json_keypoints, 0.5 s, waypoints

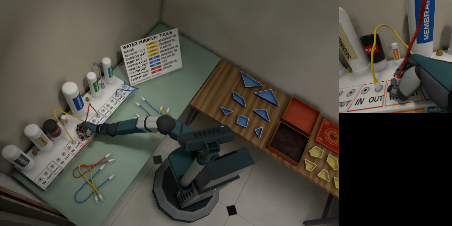R 429 664 69, -13 80 -58, 97 22 9, 1, tips 19 33 106, 19 55 107, 6 44 72. Base. Camera -260 534 1580, 38 -26 -89, -37 -92 11
{"arm": {"points": [444.8, 567.8, 139.1, 418.8, 661.7, 68.3, 439.6, 666.4, 70.1], "thumb": [18.6, 32.9, 106.1], "index": [19.1, 54.7, 106.7], "middle": [6.4, 43.8, 71.9]}, "base": [0.0, 0.0, 0.000]}

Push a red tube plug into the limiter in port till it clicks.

{"arm": {"points": [443.3, 570.6, 137.8, 417.7, 664.7, 67.2, 437.2, 669.1, 68.9], "thumb": [20.2, 50.8, 97.4], "index": [22.1, 39.4, 98.4], "middle": [6.4, 44.5, 65.8]}, "base": [0.1, 0.0, 0.000]}
